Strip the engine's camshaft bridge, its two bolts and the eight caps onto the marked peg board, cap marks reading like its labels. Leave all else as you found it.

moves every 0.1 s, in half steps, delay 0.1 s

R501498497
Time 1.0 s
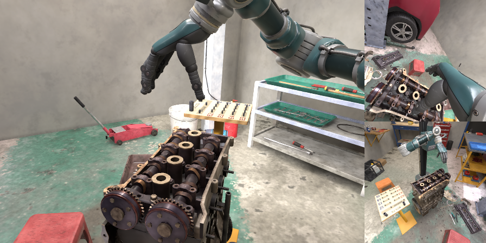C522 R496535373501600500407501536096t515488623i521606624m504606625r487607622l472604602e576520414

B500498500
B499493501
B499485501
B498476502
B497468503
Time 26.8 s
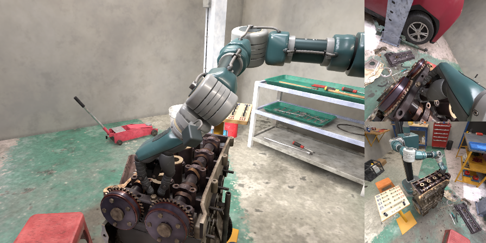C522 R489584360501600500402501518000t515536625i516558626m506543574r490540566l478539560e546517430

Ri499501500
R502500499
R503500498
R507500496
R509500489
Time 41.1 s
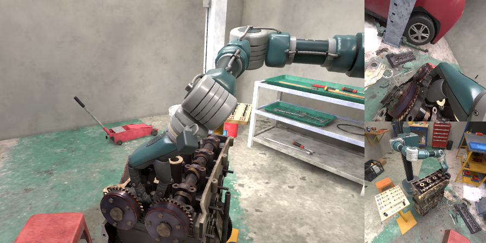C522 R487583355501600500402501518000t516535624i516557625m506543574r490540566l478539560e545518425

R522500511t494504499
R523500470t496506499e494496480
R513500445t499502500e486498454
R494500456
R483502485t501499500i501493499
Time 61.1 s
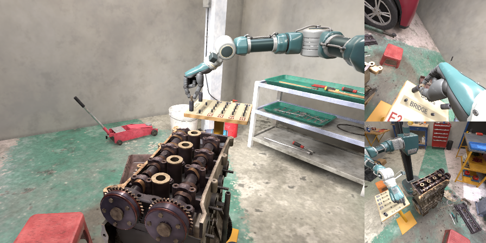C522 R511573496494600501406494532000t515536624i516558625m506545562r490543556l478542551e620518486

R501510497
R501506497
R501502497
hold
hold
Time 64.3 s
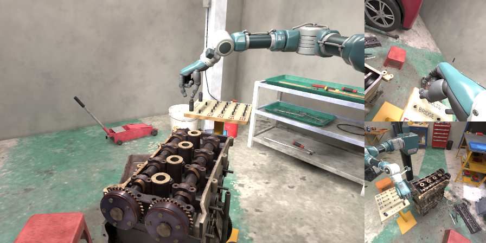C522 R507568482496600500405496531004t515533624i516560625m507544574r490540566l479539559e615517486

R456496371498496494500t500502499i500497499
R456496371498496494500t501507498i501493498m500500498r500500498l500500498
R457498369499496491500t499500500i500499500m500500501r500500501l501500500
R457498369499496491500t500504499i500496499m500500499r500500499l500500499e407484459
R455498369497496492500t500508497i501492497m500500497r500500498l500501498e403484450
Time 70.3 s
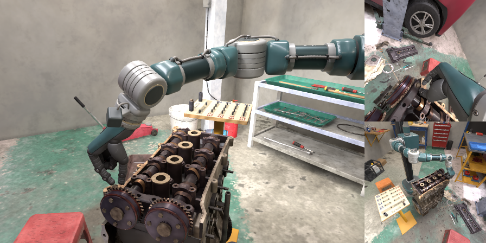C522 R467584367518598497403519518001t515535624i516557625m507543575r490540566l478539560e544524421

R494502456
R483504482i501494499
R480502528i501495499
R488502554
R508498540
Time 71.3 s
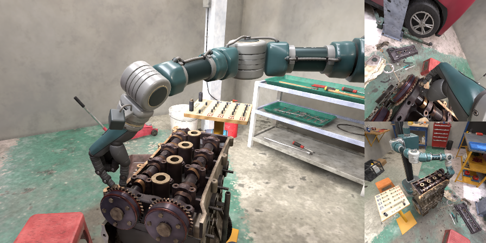C522 R467583364518598497403518519003t514536624i515564627m507543575r490540566l478539560e543524418

R480506531
R488502554
R510496539
R523496513t494505499i500501500
R523498470t496506499
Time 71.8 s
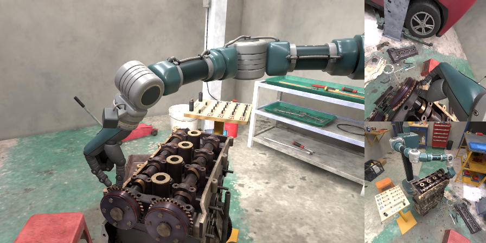C522 R465583367518598497403519518004t518531625i516557626m507543575r490540566l478539560e543524419

R513496445t499502500
R495500457
R482504484t500499500i501493498
R480504531e498498501
R490502553
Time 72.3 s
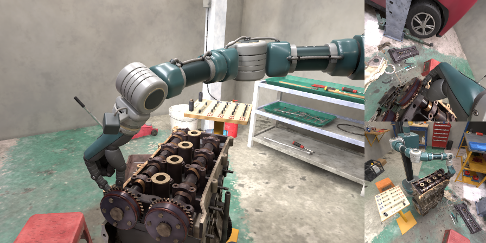C522 R466583361518598497403518518001t514536624i516559626m507543575r490540566l478539560e542524415

R509496542
R523496513i500501501
R523498470t497505499
R513498445t500502500
R495500457
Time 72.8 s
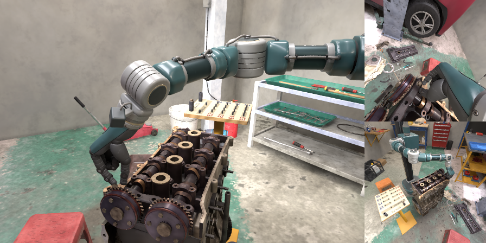C522 R468583366518598497403518518001t515535624i516559626m507543575r490540566l478539560e543523420

R483506482t501500500i501494498
R479504529i500495498
R488502554i500498499
R509496542t499500500i500500501
R523496513t494504499i500501501e506490527
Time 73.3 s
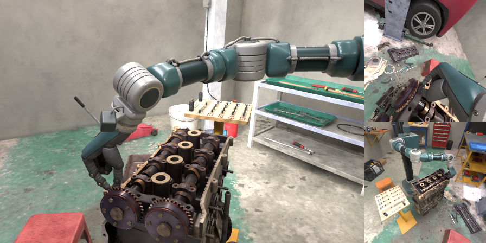C522 R464583364518598496403519517004t521532625i516557625m507543575r490540566l478539560e543524417

R524496472t495506498
R513496445
R495502457t500501500i500499499
R483506482t501499500i501493498
R483504528i501495498
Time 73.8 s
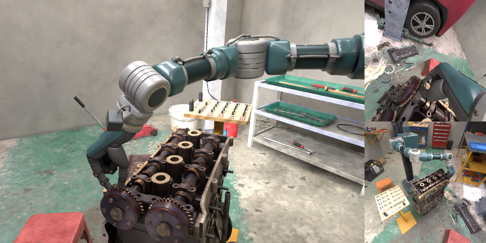C522 R467583361518598497403518518001t514536624i515562627m507543575r490540566l478539560e543523416

R494502555
R505500547t499500500i500500501
R509500528t495504500i500501501
hold
Rt500501500
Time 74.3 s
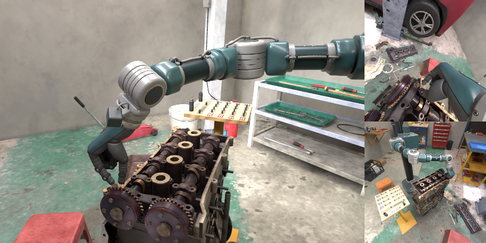C522 R466584369518598496403519518001t515534624i516558626m507543575r490540566l478539560e544524421

hold
hold
hold
R507496493501500504500
R514494481503500508500
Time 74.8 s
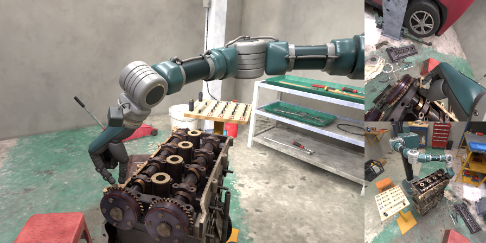C522 R466584368518598497403518518000t515535624i516558626m507543575r490540566l478539560e544524421

R515494461502500506500e497508485
R510498447e494518466
R494502458
R482506484i501493498
R479504529
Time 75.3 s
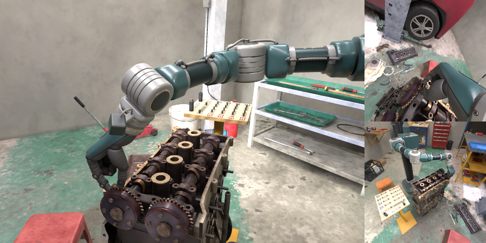C522 R466583360515599498403515518001t515535624i516559626m507543575r490540566l478539560e543526417

R490502553i500498499
R511496541499500503500i500501500
R525496515502502506500
R524496472t495507498
R513498445t499502499
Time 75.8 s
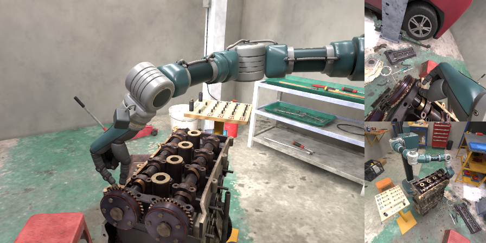C522 R467583366512599497403513518001t515534625i516558625m507543575r490540566l478539560e544527423

R492500457i500499500
R482504484i501493499e495500472
R480504531t501499501e502498506
R490502553e508500533
R511498541501500502500e506498537
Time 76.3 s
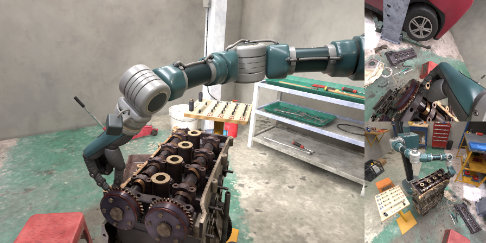C522 R465583363513599498402513518002t519533625i516558625m507543575r490540566l478539560e543526417

R523496513502500503500t494505499i500501500
R524494472t495507498
R515496447t499502499
R494500458
R482506484t501499500i501493498
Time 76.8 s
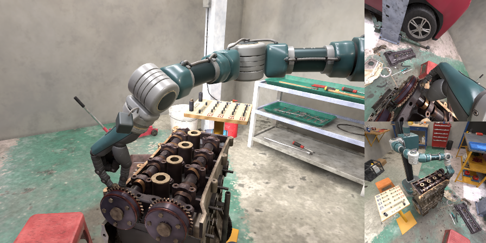C522 R468583362511599498402511518003t514536624i515564627m507543575r490540566l478539560e544526421

R479504529
R490502553i500498500
R511496541499500503500i500500501
R523496513502502506500
R523494470t495507499
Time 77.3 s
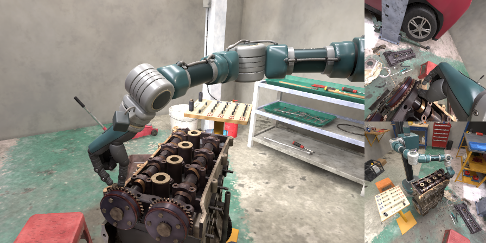C522 R466583367510599498402510518003t516533625i516558626m507543575r490540566l478539560e544527422

R513498445t499502500e491492465
R495500457i500499499e489494459
R483504485t501499500
R480504531i500496499
R490502553i500499500
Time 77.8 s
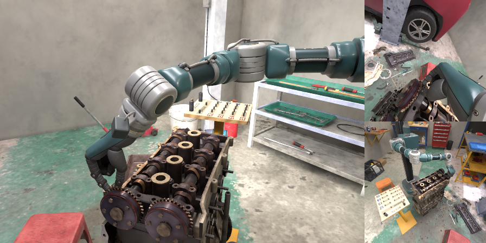C522 R465583361509600499402509518000t515536624i516558625m507543575r490540566l478539560e543526418

R510496539501500502500
R523496513502500503500i500501500
R524496472t496507498
R515498447t499502499
R492500457
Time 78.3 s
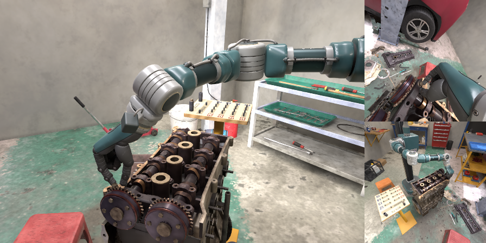C522 R468583365507600499402507519002t515536624i515562626m507543575r490540566l478539560e544526424

R482504484i501493498
R480504531
R490502553e507496532
R511498541501500504500t499500500
R525496515t494504500i500500501
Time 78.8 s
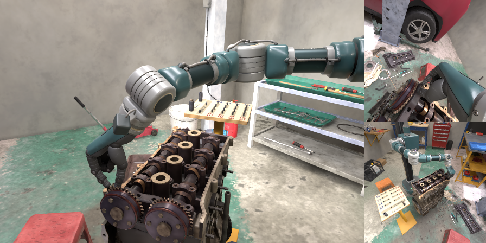C522 R465583366507600499402507518005t518530625i516558625m507543575r490540566l478539560e544526423

R524496472t495506499
R512496446501500502500t499502500
R492500457
R482504484i501494498
R481504530i500496498
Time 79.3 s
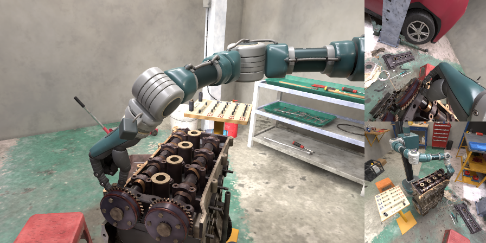C522 R466583360505600500402505518001t514536624i516559626m507543575r490540566l478539560e543526420

R490502553t501500500i500499499
R511498541499500503500i500501500
R523496513501502504500t494504499e506494527
R524496472t496506498e497494492
R512496446t499502499e490494463
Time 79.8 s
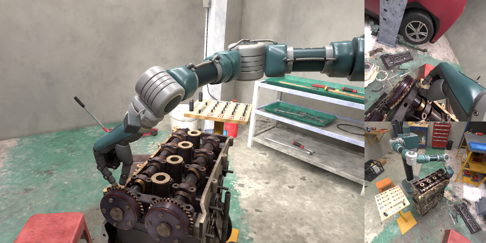C522 R467583366504600499402504518001t515535625i516558625m507543575r490540566l478539560e545526425

R492502457i500499500e492502460
R482504484t500499500i501493499
R480504531t501499501
R491504554i500499500
R510496539502500503500
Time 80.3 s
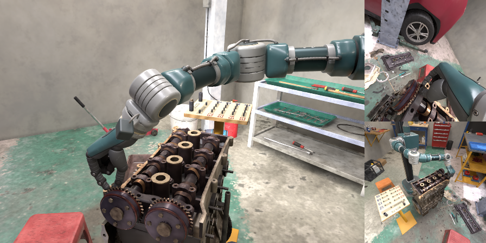C522 R465583363504600499402504518002t519533625i516558625m507543575r490540566l478539560e544526420

R523496513503500505500t494504499
R523494470t495506498
R513496448t499502499
R494500456
R483504482t501499500
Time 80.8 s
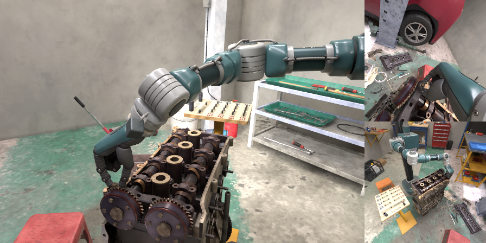C522 R467583361502600500402502518001t514536624i515561626m507543575r490540566l478539560e544526421

R483504528i501496499e503500512
R494502555499500503500e507494539
R505498547e511498541
R507500529t495504499e507502524
R506500505i500501500
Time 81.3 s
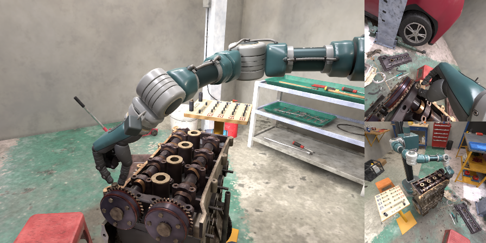C522 R466583368501600500402501518002t516533625i516558625m507543575r490540566l478539560e545526426

hold
hold
hold
hold
R509496492
R514494481
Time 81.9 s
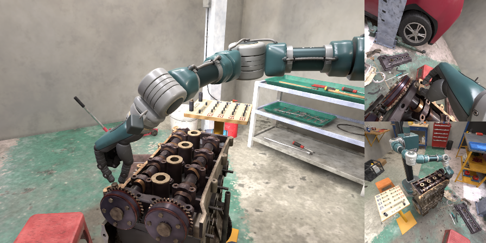C522 R466583368501600500402501518001t515535624i516558625m507543575r490540566l478539560e545526427

R515494461
R507498447
R492502460
R481504486i501493498
R480502531i500496499
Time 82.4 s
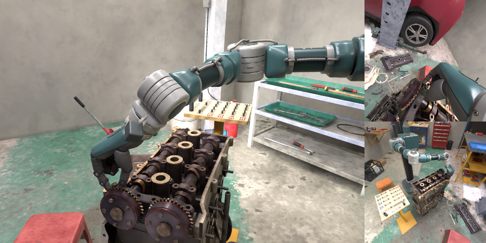C522 R467583360501600501402501518001t515535624i516560626m507543575r490540566l478539560e544526421

R490502553i500499500e509496535
R508498540
R522496514
R523498473t496506499
R515498447t500502500
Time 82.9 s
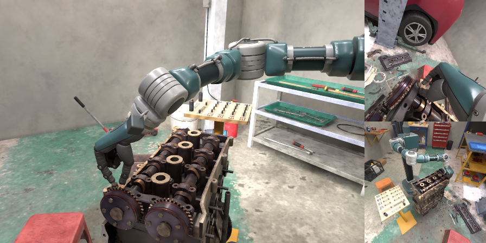C522 R467583367501600500402501518001t515535624i516558625m507543575r490540566l478539560e545526426

R494500458
R482504484t501499500
R479502529i500496499
R490500553i500499500
R511496541
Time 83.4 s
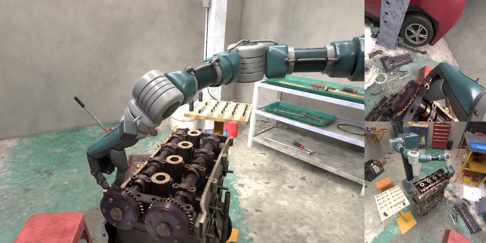C522 R465583363501600500402501517003t519533625i516558625m507543575r490540566l478539560e544526421

R522498514t494504499
R521498471t495507499e497496488
R513498445t499502500e490496463
R495498457e490500461
R483504485e493502476
